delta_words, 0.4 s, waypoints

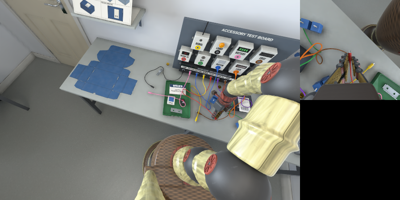R 439 834 278, 9 98 -17, -88 0 -48, 11. Base. Camera 911, 0 90 43, 100 0 0

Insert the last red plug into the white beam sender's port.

R left 35 up 134 away 17 ccw 28 close 10 B500500500
